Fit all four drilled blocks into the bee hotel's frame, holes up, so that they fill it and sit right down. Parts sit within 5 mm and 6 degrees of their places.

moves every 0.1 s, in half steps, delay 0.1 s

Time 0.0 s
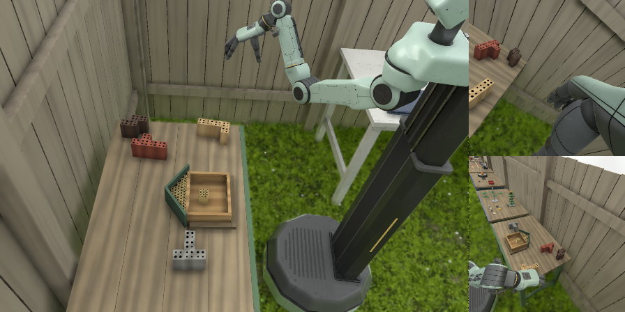C547 R533717600500600500400500507115t519487648i527625649m505626650r484626645e599717549

hold
R500496500
R500484500e500484500
R500468500e500466500
R502454499e500456500
R502446499e498452504
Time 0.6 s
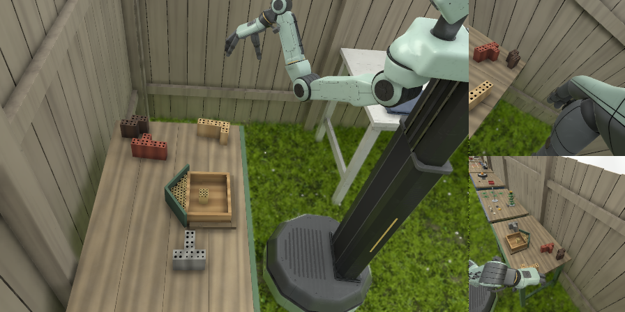C547 R533712600500600500400500507115t519487648i527625649m505626650r484626645e598713550

R500450500e498456504
R500460500e498462501
R500466500e500464500
R500466500e501464497
R500462500e502460499
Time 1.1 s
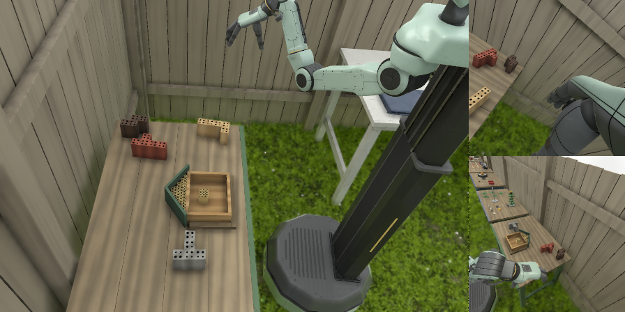C547 R533700600500600500400500507115t519487648i527625649m505626650r484626645e598702550

R499460498e500460500
R499468498e501466497
R500482500e502476496
hold
hold
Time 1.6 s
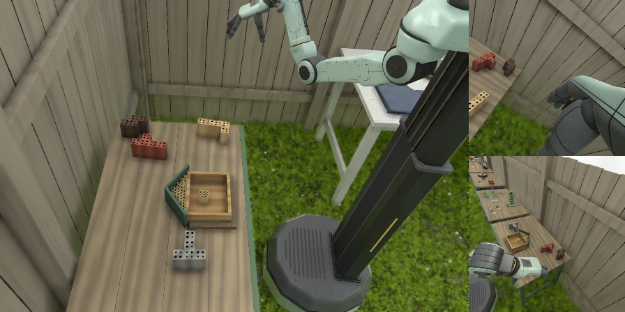C547 R533692600500600500400500507115t519487648i527625649m505626650r484626645e598692549

hold
hold
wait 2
Ri501500500m501500500r500488501
Ri502500500m502500500r500451492
Ri503500500m502500500r502430465
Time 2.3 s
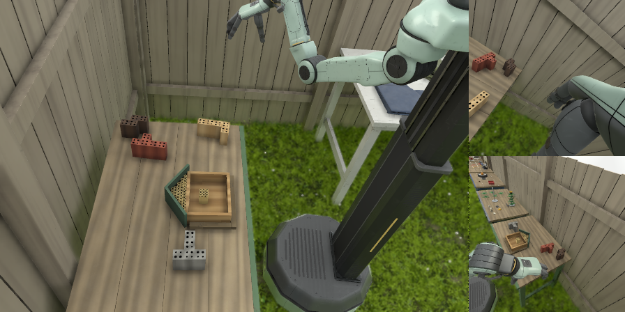C547 R533692600500600500400500507115t519487648i528625649m506626650r484618646e599692549

Rm502500500r503440438
Rr504472445
hold
Rr500500491
Ri500499500
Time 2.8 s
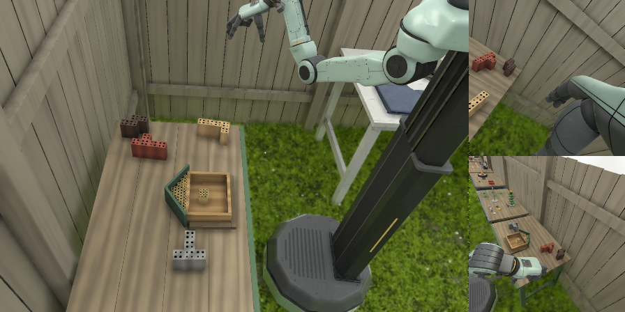C547 R533692600500600500400500507115t519487647i530625649m508626650r487548581e599692549

R498500497500498500500t500504501i500494501m500496500
R496500491500494500500t500507501i500491501m500493500
R489506476503480501500t500510501i500489500m500490500
R479518458504464499500t500510500i500489500m500489500
R471540442504452499500t500510500i500490500m500489500
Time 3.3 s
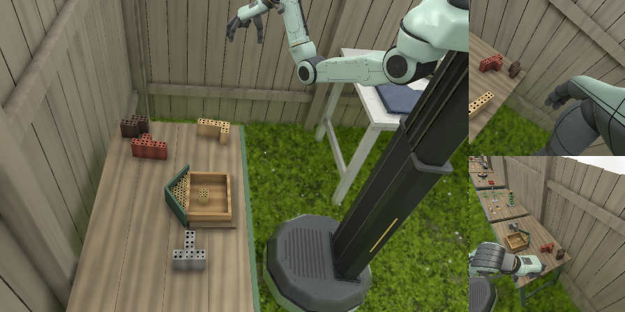C547 R531694595500600502400500492096t520498649i530611650m508615650r487548580e597693548

R465564434503444501500t500510500i500490500m500489500
R465580430504440502500t500511500i500489500m500489500
R466584431505440504500t500511500i501489500m500489500
R466586431504440502500t500511500i501495500m500489500
R465584430504440502500t500508500i500496500m500495500
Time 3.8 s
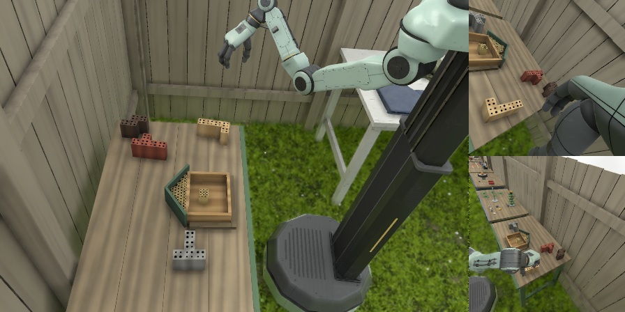C547 R521715576496600505420500440064t520514649i531596650m508598650r487548580e593699539

R465584430503440505500t500503500i500497500m500496500
R466584431503440505500t500502500
R467586433503440505500t500504499i500497499m500496499r500500499
R465584434501440504500t500501500i500500499m500499500
R469584439501446504500i500501500
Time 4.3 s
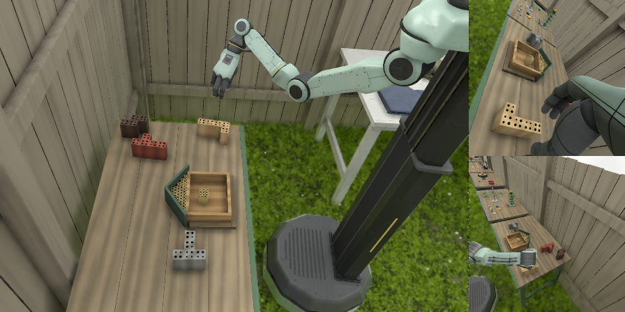C547 R511739557489599504467500406053t520520648i531592649m508592649r487548580e586700531

R474584447501454504500
R484582465501468504500
R492578484499484503500
R498564497501496502500
R500540500
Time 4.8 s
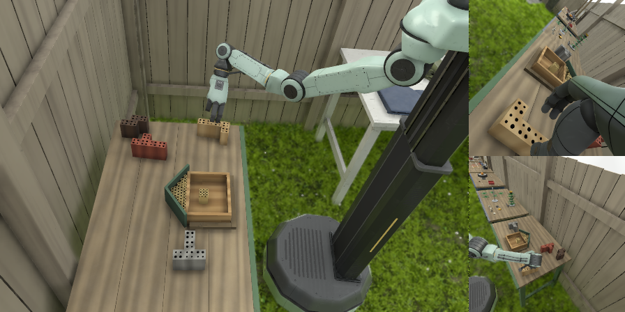C547 R507761549487599501492500400056t520518649i531594650m508593650r487548579e580697528

R500518500
hold
hold
hold
R500502500
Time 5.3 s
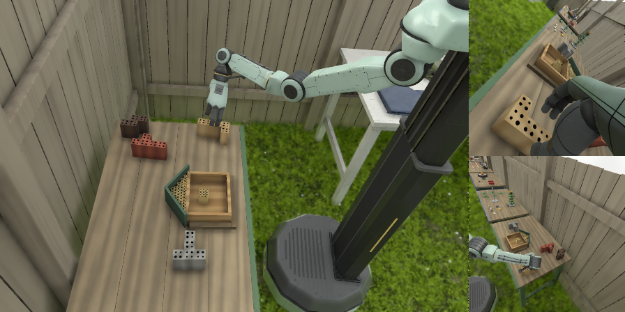C547 R507763549486599501491500400056t520518649i531594650m508593650r487548579e581697528

R500508500t500504500i500496500m500496500
R500516500t500505500i500495500m500495500
R498532501t500505500i500495500m500495500
R498546501t500504500i500495500m500495500
R500538500t500504500i500495500m500495500
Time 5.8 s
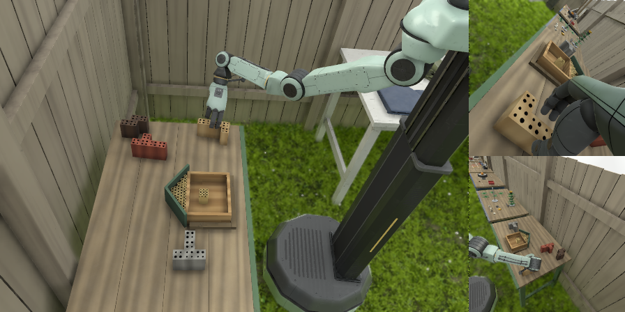C547 R507769549486599501491500400046t520523649i531588650m508588650r487548579e580696528

R502524499t500504500i500495500m500495500
Rt500504500i500495500m500495500
R500502500t500504500i500495500m500495500
Rt500505500i500495500m500495500
Rt500505500i500495500m501500500
